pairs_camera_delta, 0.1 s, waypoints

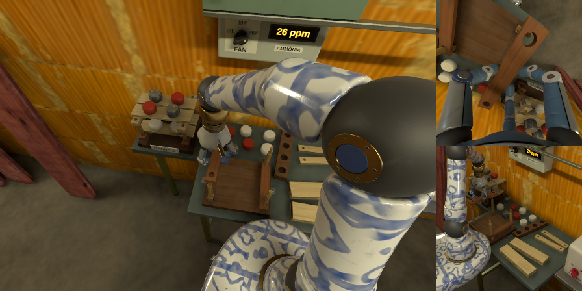R -14 32 645, -2 57 82, -98 -18 10, 36, tips 0 -30 146, 20 14 145, -20 14 145. Base. Head 18 55. Camera 1556, 0 -57 -82

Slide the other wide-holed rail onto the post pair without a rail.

position x=-7 y=+6 z=+4 rotation rx=-0.1 ry=-0.8 rz=-1.2 grip=-15 thumb thumb_x=+0 thumb_y=+7 thumb_z=-2 index index_x=-2 index_y=-3 index_z=-1 middle middle_x=+2 middle_y=-3 middle_z=-1 | base forward=+0 left=+0 turn_left=+0.0
